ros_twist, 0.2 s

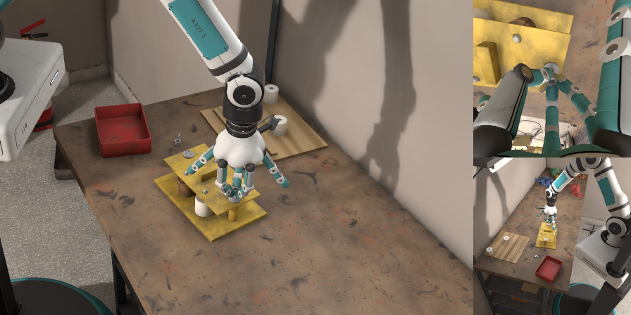R 567 12 103, 0 0 -100, -6 -100 0, 10, tips 0 -12 146, 98 -32 141, 8 11 146, -8 11 146, -100 -32 140. Base. Camera 583 -946 948, -2 78 -62, 100 7 7

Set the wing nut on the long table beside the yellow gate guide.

twist: {linear: {x: 0.018, y: -0.160, z: -0.028}, angular: {x: 0.00, y: 0.00, z: 0.00}}
gripper: {position: 0.000}
thumb: {thumb_x: 0.000, thumb_y: 0.000, thumb_z: 0.000}
index: {index_x: 0.019, index_y: -0.004, index_z: -0.013}
middle: {middle_x: 0.000, middle_y: 0.000, middle_z: 0.000}
ring: {ring_x: 0.000, ring_y: 0.000, ring_z: 0.000}
little: {little_x: 0.000, little_y: 0.000, little_z: 0.000}
cmd_vel: {linear: {x: 0.000, y: 0.000}, angular: {z: 0.00}}
